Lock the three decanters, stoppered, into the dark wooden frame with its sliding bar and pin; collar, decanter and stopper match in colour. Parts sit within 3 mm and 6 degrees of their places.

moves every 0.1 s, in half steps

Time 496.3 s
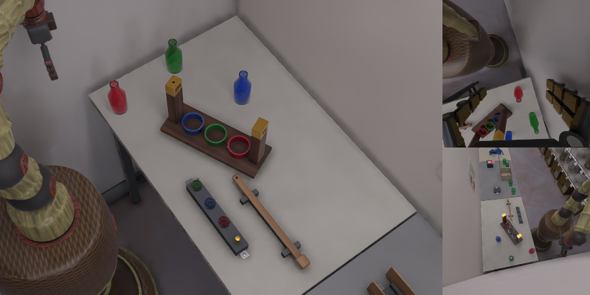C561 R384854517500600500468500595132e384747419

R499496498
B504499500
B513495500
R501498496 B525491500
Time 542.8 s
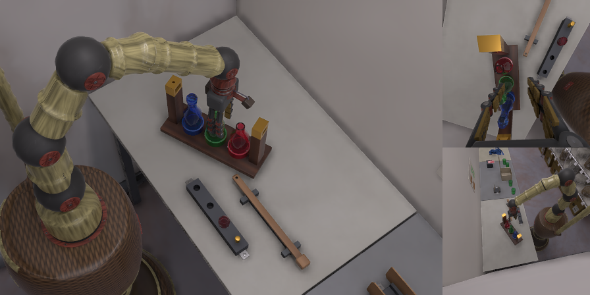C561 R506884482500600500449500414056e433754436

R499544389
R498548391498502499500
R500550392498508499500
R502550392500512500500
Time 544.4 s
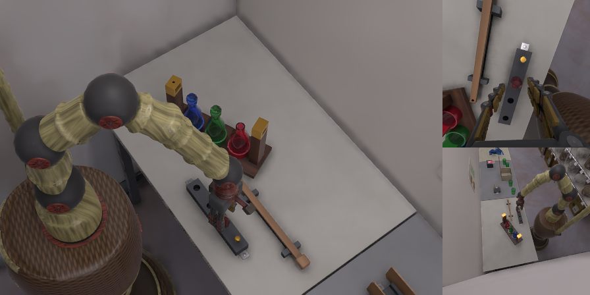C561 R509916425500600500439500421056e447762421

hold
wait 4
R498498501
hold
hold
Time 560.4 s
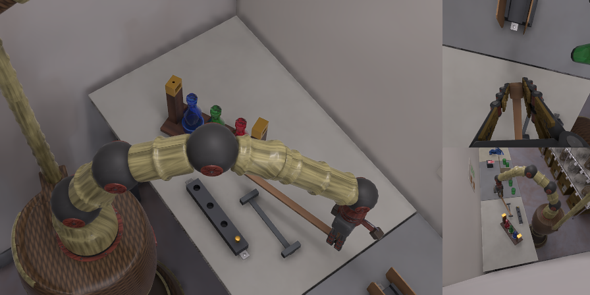C561 R590907408499600500439499421030e497786407

R580444556501472498500
R575444563501478498500
R569442570501486498500
R564442573
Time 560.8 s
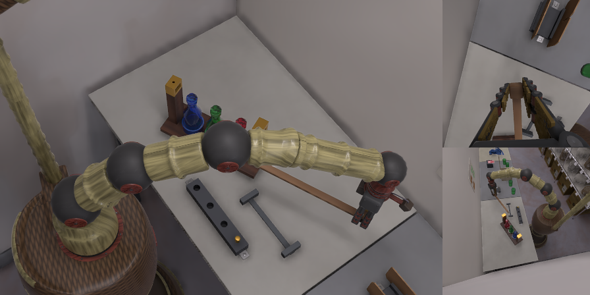C561 R606896420500600500450500413030e505793413

R557444570
R550450566
R536460556
R521470542
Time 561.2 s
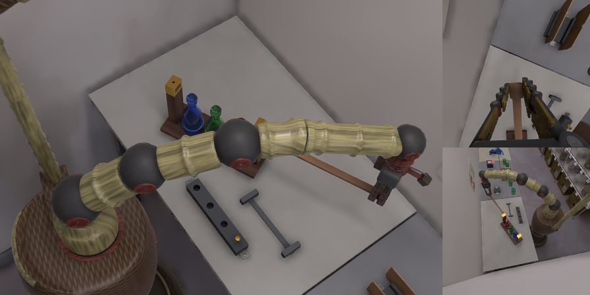C561 R616888433500600500450500414030e511802419

R507482525
R499488512
hold
hold
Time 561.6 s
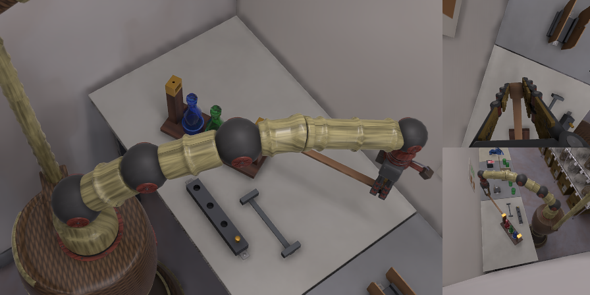C561 R616886435500600500450501414030e512803421

hold
hold
hold
R494496498
hold
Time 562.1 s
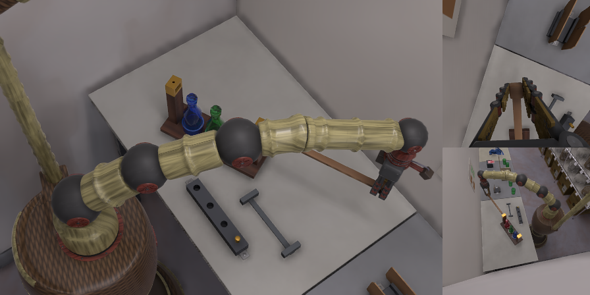C561 R616886435500600501450501414030e512803421

R494496498
hold
hold
R489496503
R481496507501502502500
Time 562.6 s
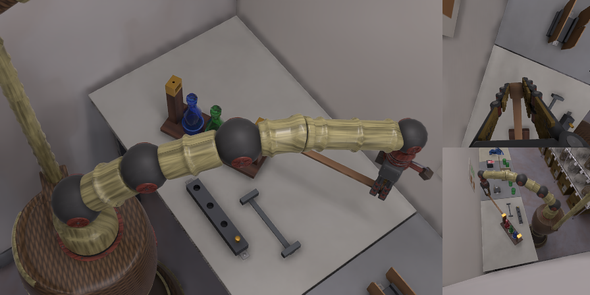C561 R616886435500600501450501414030e511802421

R476496510
R474496511
R474494511
R471494514
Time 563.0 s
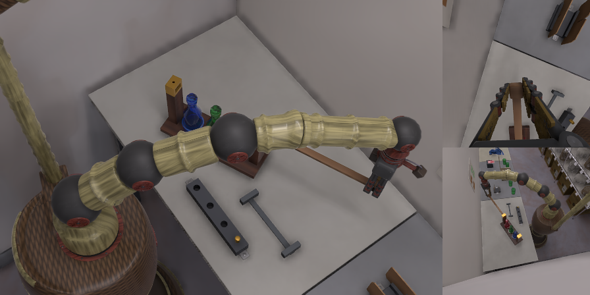C561 R612886437500600501449501414030e508798422

R460496522
R446496530
R433494537
R426494539
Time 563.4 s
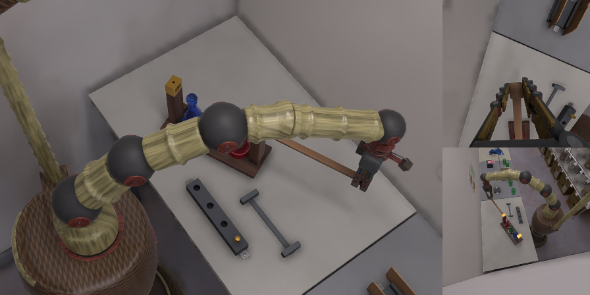C561 R602886443500600501449501414030e501789424

R424496540
R426496541
R428496542
R426496539
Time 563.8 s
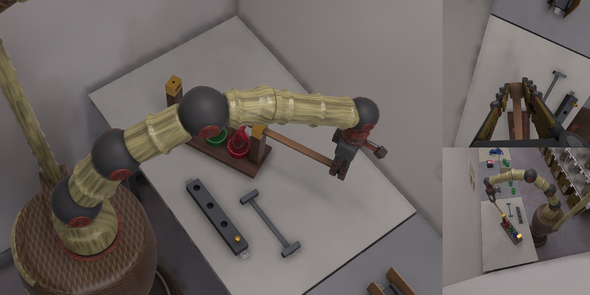C561 R588886451500600501449501414030e491780427

R426496541
R426496541
R426496541
R426496539
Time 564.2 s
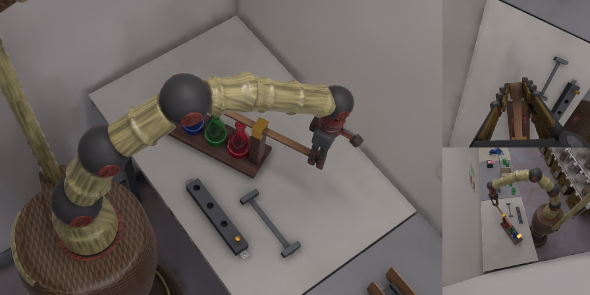C561 R573887460500600501449501414030e482773430

R426496539
R426496539
R429496538
R434496535
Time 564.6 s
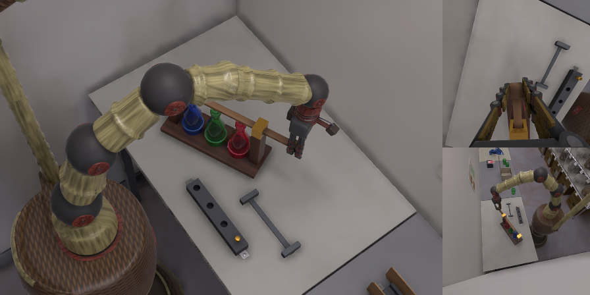C561 R559887468500600501449501414030e473768432

R447496526
R464496517
R483496508
R494496500
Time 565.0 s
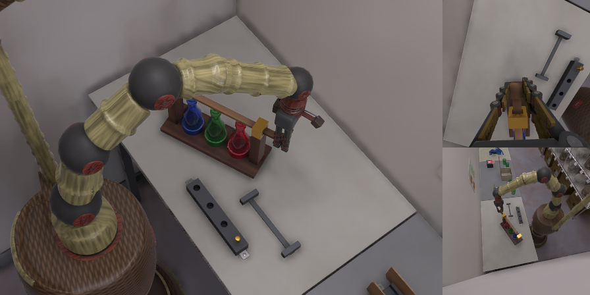C561 R551886473500600501449500414030e468766433

hold
hold
hold
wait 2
R501496496
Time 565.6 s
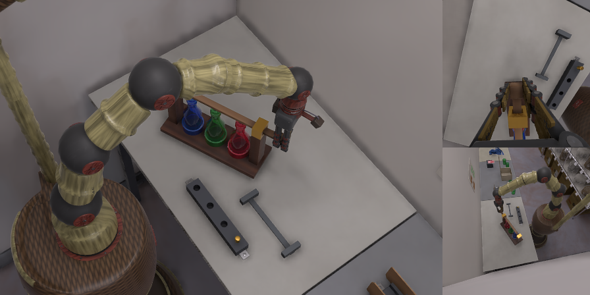C561 R551887473499600501449501414030e468765433

hold
hold
R499496496
hold
hold
